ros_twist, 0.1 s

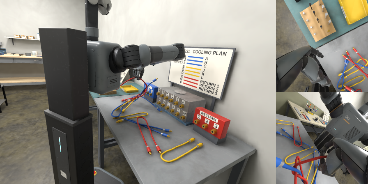R 396 -106 1056, -15 0 -99, -99 4 15, 0, tips 18 36 106, 24 52 107, 6 45 63, -14 43 57. L 414 249 1057, -33 -80 -50, -20 -45 87, 57, tips 16 0 125, 28 -95 126, 6 -52 104, -14 -55 107. Base. Camera -492 -557 1279, 85 43 -30, 47 -88 8

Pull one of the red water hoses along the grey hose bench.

right_twist: {linear: {x: 0.000, y: 0.000, z: 0.000}, angular: {x: 0.00, y: 0.00, z: 0.00}}
right_gripper: {position: 0.000}
right_thumb: {thumb_x: 0.000, thumb_y: 0.000, thumb_z: 0.000}
right_index: {index_x: 0.000, index_y: 0.000, index_z: 0.000}
right_middle: {middle_x: 0.000, middle_y: 0.000, middle_z: 0.000}
right_ring: {ring_x: 0.000, ring_y: 0.000, ring_z: 0.000}
left_twist: {linear: {x: 0.000, y: 0.000, z: 0.000}, angular: {x: 0.00, y: 0.00, z: 0.00}}
left_gripper: {position: 0.070}
left_thumb: {thumb_x: 0.000, thumb_y: 0.000, thumb_z: 0.000}
left_index: {index_x: 0.000, index_y: 0.000, index_z: 0.000}
left_middle: {middle_x: 0.000, middle_y: 0.015, middle_z: -0.020}
left_ring: {ring_x: 0.002, ring_y: -0.015, ring_z: -0.076}
cmd_vel: {linear: {x: 0.000, y: 0.000}, angular: {z: 0.00}}
